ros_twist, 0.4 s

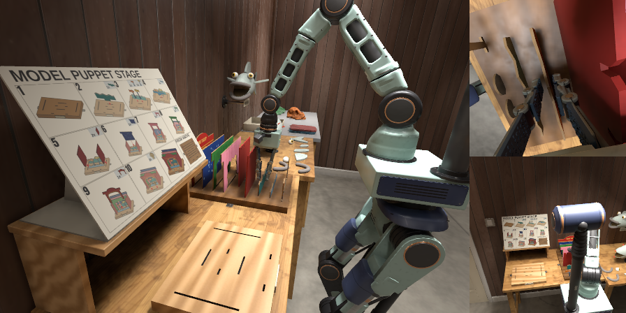R 430 -63 53, 3 0 -100, 100 -1 3, 20. Base. Camera 302 857 448, 25 -91 -33, -96 -27 3

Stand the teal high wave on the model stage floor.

twist: {linear: {x: 0.000, y: 0.000, z: -0.001}, angular: {x: 0.00, y: 0.00, z: 0.00}}
gripper: {position: 0.000}
cmd_vel: {linear: {x: 0.000, y: 0.000}, angular: {z: 0.000}}
